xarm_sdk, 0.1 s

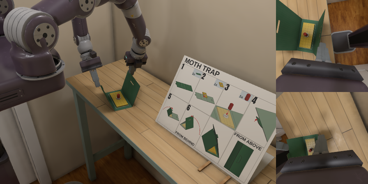R 526 18 104, 1 40 -91, 95 -29 -11, 0. L 356 56 80, -4 -53 -85, -95 28 -13, 0. Base. Camera -108 -844 695, 51 66 -55, 78 -62 -1
right.set_servo_cartesian([525.9, 17.6, 104.3, -172.9, -22.9, 70.5])
right.set_gripper_position(0)
left.set_servo_cartesian([356.2, 56.2, 79.5, -171.0, -30.6, -111.2])
left.set_gripper_position(0)
base.move(0.0, 0.0, 0.0)

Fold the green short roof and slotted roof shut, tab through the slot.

right.set_servo_cartesian([499.0, 25.1, 101.2, -171.0, -22.9, 69.8])
right.set_gripper_position(1)
left.set_servo_cartesian([375.0, 51.0, 80.5, -164.9, -30.1, -114.3])
base.move(-0.1, -0.1, 0.0)
